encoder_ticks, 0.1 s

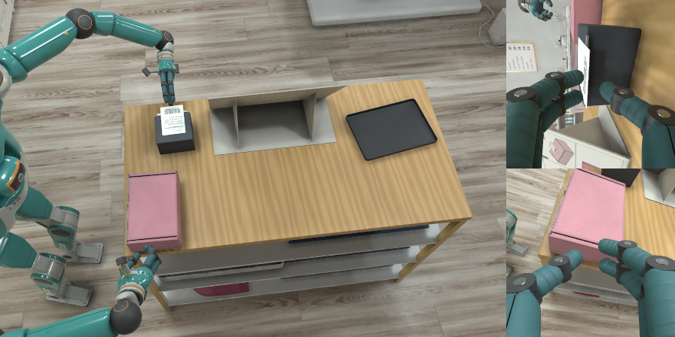R joints 87 65 -62 70 140 -78 -13, 560 -165 988, -13 79 -60, 88 37 30, 16, tips 0 -17 146, 12 16 146, -12 16 147. L joints 74 78 -104 51 25 89 51, 508 407 896, 26 -95 -18, -5 17 -98, 16, tips 0 18 145, 12 -15 147, -12 -15 147. Torso joints 440. Base. Camera 883 -517 2203, -4 47 -88, 99 11 1
3036,2784,1338,2847,3645,1164,1901,16,0,-17,146,12,16,146,-12,16,147,2892,2940,868,2630,2329,3065,2629,16,0,18,145,12,-15,147,-12,-15,147,440,0,0,2048

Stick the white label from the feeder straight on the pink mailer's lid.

3036,2783,1338,2847,3645,1164,1901,16,0,-17,146,12,17,146,-12,16,147,2903,2946,873,2681,2323,3018,2623,8,0,14,146,12,-10,147,-12,-10,147,440,0,0,2048
